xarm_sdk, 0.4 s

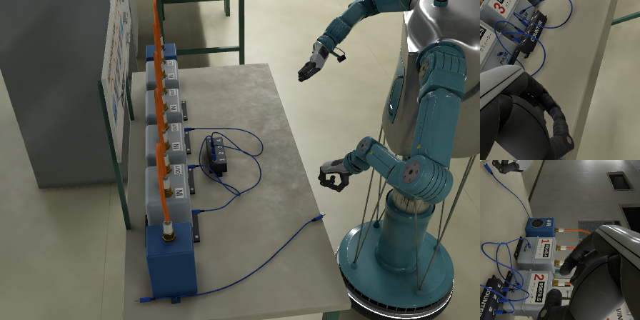R 442 -70 261, 70 25 -66, -10 96 26, 13, tips 18 27 106, 17 67 107, 7 44 74. L 296 241 62, 3 7 -100, -93 36 0, 0, tips 17 -41 105, 20 -51 106, 7 -45 63. Base. Camera 339 1520 1204, 14 -76 -63, -98 -18 -1
right.set_servo_cartesian([441.5, -69.5, 260.6, 158.6, 44.4, 170.5])
right.set_gripper_position(112)
right.move_thumb(17.8, 27.5, 106.0)
right.move_index(17.3, 66.6, 107.3)
right.move_middle(6.6, 43.8, 73.9)
left.set_servo_cartesian([296.1, 241.0, 62.1, -180.0, 4.2, -111.2])
left.set_gripper_position(0)
left.move_thumb(17.4, -40.7, 104.6)
left.move_index(19.5, -50.9, 105.7)
left.move_middle(6.7, -44.8, 62.7)
base.move(0.0, 0.0, 0.0)

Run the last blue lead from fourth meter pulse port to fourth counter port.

right.set_servo_cartesian([441.7, -69.9, 260.5, 158.6, 44.4, 170.5])
right.set_gripper_position(116)
right.move_thumb(17.7, 27.5, 105.9)
right.move_index(17.6, 65.8, 107.2)
right.move_middle(6.6, 43.8, 74.1)
left.set_servo_cartesian([324.3, 297.5, 52.4, -179.6, 9.7, -122.7])
left.set_gripper_position(170)
left.move_thumb(16.6, -23.5, 106.3)
left.move_index(18.2, -70.8, 108.4)
left.move_middle(6.7, -42.3, 71.9)
base.move(0.0, 0.1, 0.0)
